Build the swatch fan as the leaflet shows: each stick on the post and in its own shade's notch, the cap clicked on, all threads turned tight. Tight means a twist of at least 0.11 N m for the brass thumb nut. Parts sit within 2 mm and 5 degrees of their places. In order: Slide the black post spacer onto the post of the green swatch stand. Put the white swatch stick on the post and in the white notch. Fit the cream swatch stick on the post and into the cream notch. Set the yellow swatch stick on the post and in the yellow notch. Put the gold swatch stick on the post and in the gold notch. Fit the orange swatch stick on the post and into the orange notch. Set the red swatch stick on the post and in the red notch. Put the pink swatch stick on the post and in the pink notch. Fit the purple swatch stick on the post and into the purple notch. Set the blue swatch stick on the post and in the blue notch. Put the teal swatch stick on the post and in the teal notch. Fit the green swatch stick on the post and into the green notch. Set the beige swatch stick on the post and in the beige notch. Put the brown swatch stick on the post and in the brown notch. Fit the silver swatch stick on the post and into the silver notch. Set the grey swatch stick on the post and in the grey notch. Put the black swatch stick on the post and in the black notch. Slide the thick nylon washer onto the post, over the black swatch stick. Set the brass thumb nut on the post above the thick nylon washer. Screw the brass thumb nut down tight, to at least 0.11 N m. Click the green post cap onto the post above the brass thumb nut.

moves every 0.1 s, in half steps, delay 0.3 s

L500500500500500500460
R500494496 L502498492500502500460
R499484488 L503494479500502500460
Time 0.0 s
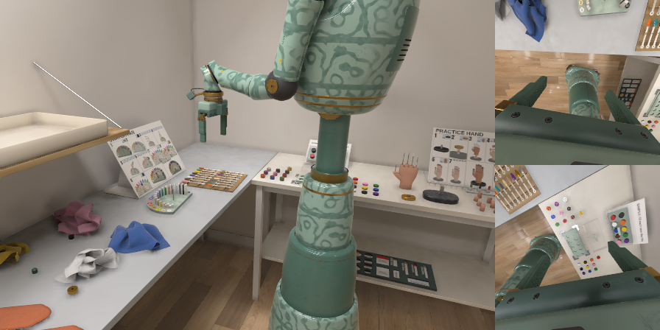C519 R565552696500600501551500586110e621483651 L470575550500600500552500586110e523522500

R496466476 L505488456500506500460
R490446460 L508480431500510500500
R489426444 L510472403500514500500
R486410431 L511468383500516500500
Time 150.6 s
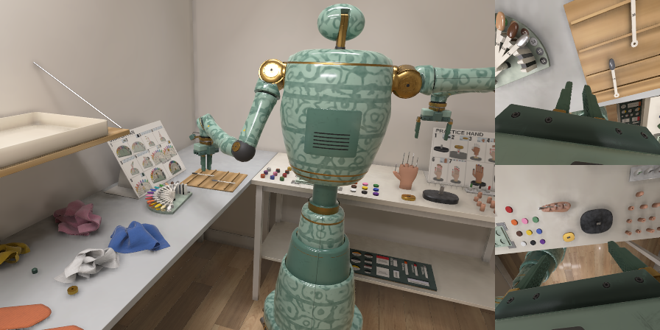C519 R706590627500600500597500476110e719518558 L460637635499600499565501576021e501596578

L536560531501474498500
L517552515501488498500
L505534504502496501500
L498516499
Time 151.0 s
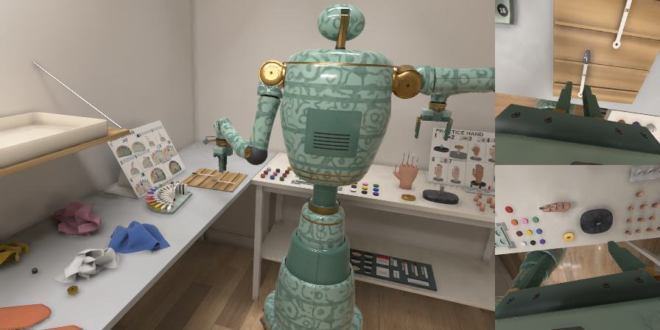C519 R706590627500600500597500476110e719518558 L475646648500600499534501594021e511600586

L499504497
hold
hold
hold
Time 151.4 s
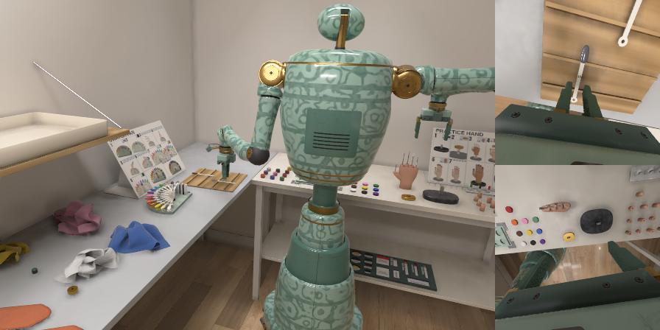C519 R706590627500600500597500476110e719518558 L476652649500600500530500595021e511600585

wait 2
L501512503
L501524503500498500500
L502530501
L500526500
L500516500
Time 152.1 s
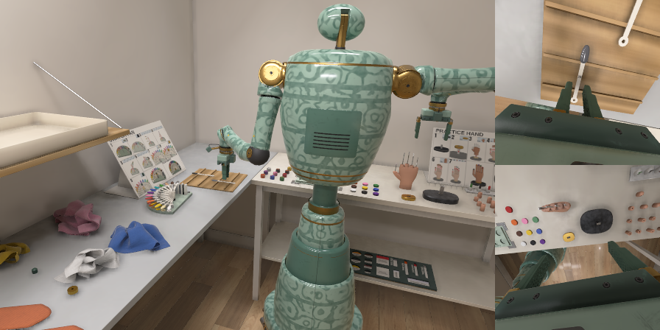C519 R706590627500600500597500476110e719518558 L476654649500600500530500595021e511600585

L500506500500500500486
hold
L497498501
L497498501501500498497
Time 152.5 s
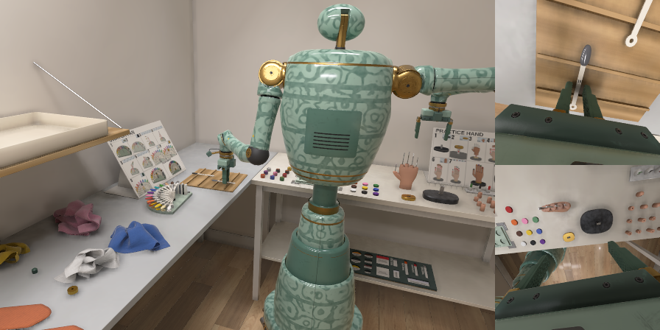C519 R706590627500600500597500476110e719518558 L477658649500600500530500596021e511600585

hold
L500500500500500500500
hold
hold
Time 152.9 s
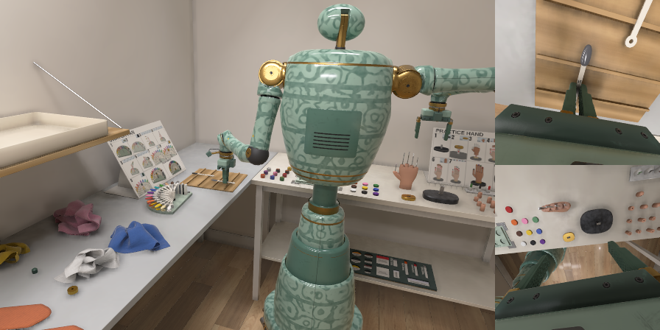C519 R706590627500600500597500476110e719518558 L476658649500600500530500596007e511600586

hold
L500488500
L501472498
L498448495500504500500
L490428489500510500500
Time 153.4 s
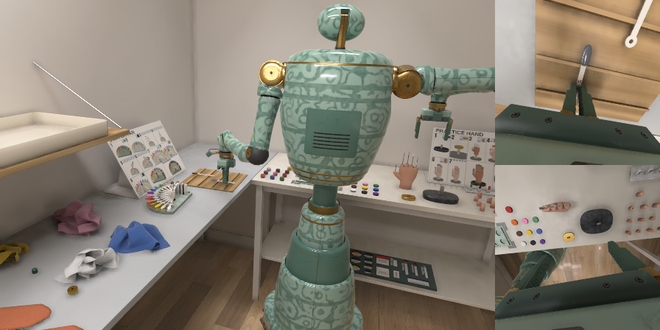C519 R706590627500600500597500476110e719518558 L476657649500600500530500596007e511600586

L474420475500522500500
L457424455497538501500
L437444432497558501500
L421468419497572501500
